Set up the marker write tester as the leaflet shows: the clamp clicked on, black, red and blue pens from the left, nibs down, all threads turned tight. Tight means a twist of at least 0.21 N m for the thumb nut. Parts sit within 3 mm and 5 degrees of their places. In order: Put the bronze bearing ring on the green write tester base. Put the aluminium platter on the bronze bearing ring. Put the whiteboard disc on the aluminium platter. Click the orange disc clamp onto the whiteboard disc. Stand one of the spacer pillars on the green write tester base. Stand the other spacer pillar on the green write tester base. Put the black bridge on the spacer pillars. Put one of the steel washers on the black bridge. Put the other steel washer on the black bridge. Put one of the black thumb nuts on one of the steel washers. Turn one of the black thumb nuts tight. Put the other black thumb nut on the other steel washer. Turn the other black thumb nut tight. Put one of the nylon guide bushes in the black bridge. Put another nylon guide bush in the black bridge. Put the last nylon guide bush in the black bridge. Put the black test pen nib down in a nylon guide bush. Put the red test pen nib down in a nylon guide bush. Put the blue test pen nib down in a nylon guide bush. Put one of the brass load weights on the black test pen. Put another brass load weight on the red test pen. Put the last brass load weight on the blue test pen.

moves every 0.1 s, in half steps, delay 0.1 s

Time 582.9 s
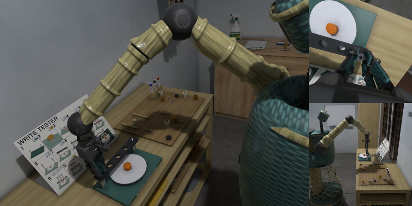C532 R422667401500600500449500414019e515542433

R499510502
R500510500e495508505
R500510500e495510513
R500510500e493512519
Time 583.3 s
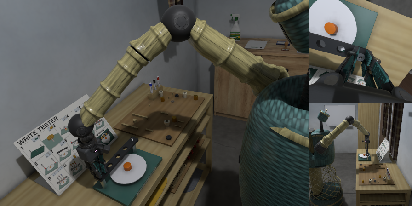C532 R421669401500600500449500414019e514544434

R500510500e493512519
R500510500e495510513
R500510500e497506505
Re498502499
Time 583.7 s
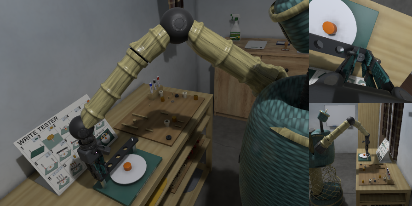C532 R421672401500600499449500414019e513546437

R502502501
hold
R500502500
R500502500500500500512
